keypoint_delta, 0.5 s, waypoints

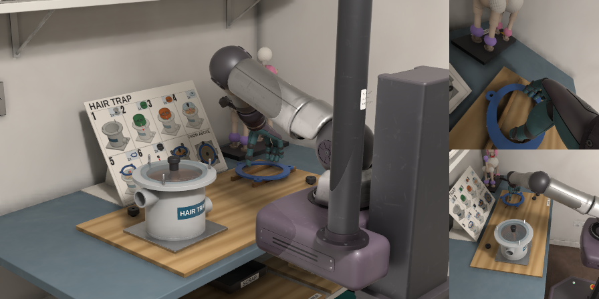R 104 623 1928, -10 99 6, 67 2 74, 82, tips 15 -2 124, 21 95 125, 4 95 125, -13 95 122, -28 96 106. Base. Camera 685, 0 29 96, 100 0 0

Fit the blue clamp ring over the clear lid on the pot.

R499514500504501505495501494t500502500i499498500m500499500r500499500l500499500
